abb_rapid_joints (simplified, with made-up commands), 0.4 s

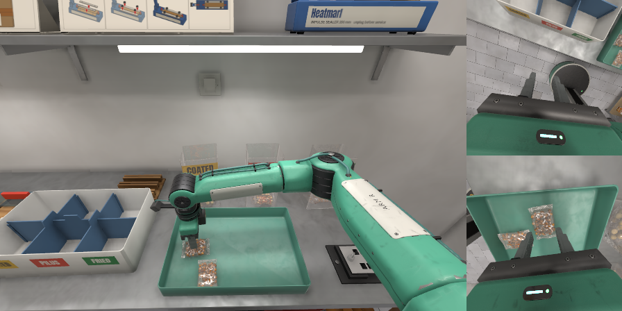R joints 82 11 -96 96 81 -84 -2, 510 61 877, 0 0 -100, 100 -2 0, 48. L joints 134 102 -100 133 102 -113 36, 329 471 1125, 15 0 -99, 2 -100 0, 36. Torso joints 630. Base. Head -9 34. Camera 141 -11 1439, 81 -12 -57, -15 -99 0
T_ROB_R: MoveAbsJ [81.7,10.9,-95.8,96.2,80.7,-83.7,-2.3], v10, fine, tool0;
T_ROB_R: g_MoveTo 48.4;
T_ROB_L: MoveAbsJ [133.8,101.5,-99.9,133.0,102.5,-112.6,35.6], v10, fine, tool0;
T_ROB_L: g_MoveTo 35.6;
Set_torso [629.9];
Set_base [0.0,0.0,0.0];
Set_head [-8.6,34.4];

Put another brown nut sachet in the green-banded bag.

T_ROB_R: MoveAbsJ [77.7,10.2,-99.3,93.5,76.5,-79.5,-3.8], v150, fine, tool0;
T_ROB_L: MoveAbsJ [133.7,101.7,-100.1,133.1,102.2,-112.4,35.5], v10, fine, tool0;
Set_torso [632.1];
Set_base [0.1,0.0,0.0];
